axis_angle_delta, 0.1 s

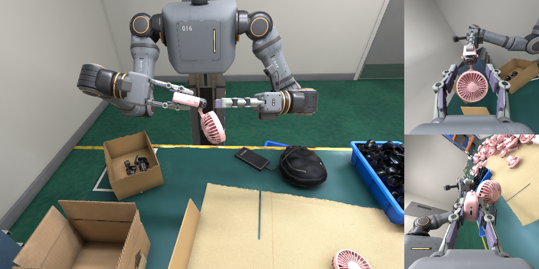R 500 -5 379, -2 97 -25, 52 -20 -83, 23. L 483 95 356, 21 -97 10, -82 -23 -52, 63. Camera 992 96 660, -78 -10 -62, -8 100 -5

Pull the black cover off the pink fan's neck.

right position: 0.0 0.0 0.0; rotation: 0.77 -0.20 -0.60 0.1; gripper: 1.4
left position: -0.1 -0.1 0.5; rotation: 0.03 0.80 0.59 3.8
